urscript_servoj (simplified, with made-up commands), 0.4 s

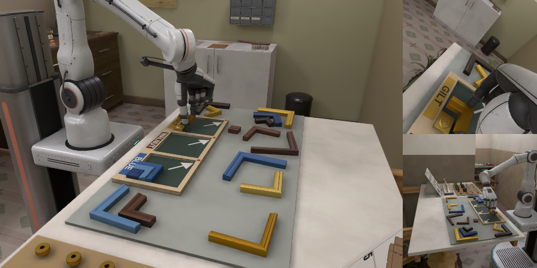R joints 9 -5 125 14 85 -139, 419 74 69, 0 0 -100, 2 100 0, 31, tips 21 31 177, 22 103 178, 9 64 89, -14 60 80, -31 59 72. Torso joints 389. Base. Camera 767 -878 472, -28 86 -42, 95 31 0
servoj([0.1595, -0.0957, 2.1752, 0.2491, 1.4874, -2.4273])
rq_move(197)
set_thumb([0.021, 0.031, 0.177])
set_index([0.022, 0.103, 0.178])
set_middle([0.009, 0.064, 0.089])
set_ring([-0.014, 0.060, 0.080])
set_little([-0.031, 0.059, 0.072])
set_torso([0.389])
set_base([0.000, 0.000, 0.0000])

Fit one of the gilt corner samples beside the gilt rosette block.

servoj([0.1661, -0.0891, 2.1791, 0.2575, 1.4842, -2.4375])
rq_move(225)
set_thumb([0.022, 0.050, 0.173])
set_index([0.024, 0.085, 0.174])
set_middle([0.009, 0.064, 0.088])
set_ring([-0.014, 0.061, 0.080])
set_little([-0.030, 0.059, 0.073])
set_base([0.000, 0.000, 0.0001])
